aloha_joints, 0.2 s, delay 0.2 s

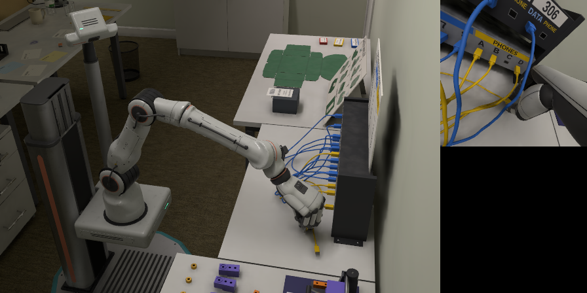R joints 10 21 87 -13 39 -1, 761 -102 22, 4 5 -100, 96 -28 3, 0, tips 21 51 177, 23 79 178, 9 62 95, -14 57 85, -30 58 76. Torso joints 237. Base. Camera 818 -1356 1144, -22 81 -55, 97 24 -3
[0.174, 0.359, 1.519, -0.219, 0.683, -0.017, 0.00, 0.021, 0.051, 0.177, 0.023, 0.079, 0.178, 0.009, 0.062, 0.095, -0.014, 0.057, 0.085, -0.030, 0.058, 0.076, 0.237, 0.000, 0.000, 0.000]

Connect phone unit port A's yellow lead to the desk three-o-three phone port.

[0.185, 0.335, 1.510, -0.194, 0.714, -0.086, 0.00, 0.023, 0.070, 0.171, 0.026, 0.061, 0.172, 0.009, 0.063, 0.090, -0.015, 0.060, 0.080, -0.030, 0.059, 0.073, 0.237, 0.000, 0.000, 0.000]
